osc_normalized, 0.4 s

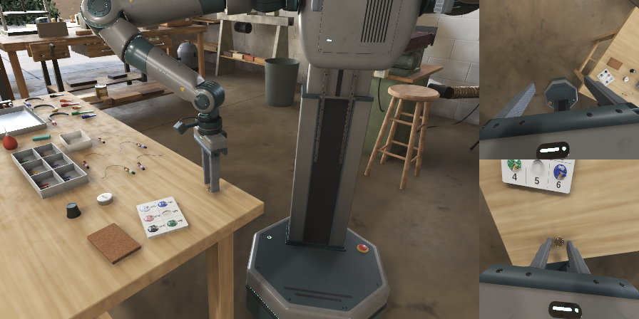R 277 -363 20, -1 0 -100, -81 -59 0, 40. L 625 -61 515, 0 0 -100, 0 -100 0, 128. Camera 1065 -150 528, -87 -14 -47, -17 99 1

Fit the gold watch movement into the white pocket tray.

[0.000, 0.001, -0.035, 0.000, 0.000, 0.000, 0.38, 0.000, 0.000, 0.000, 0.000, 0.000, 0.000, -1.00]
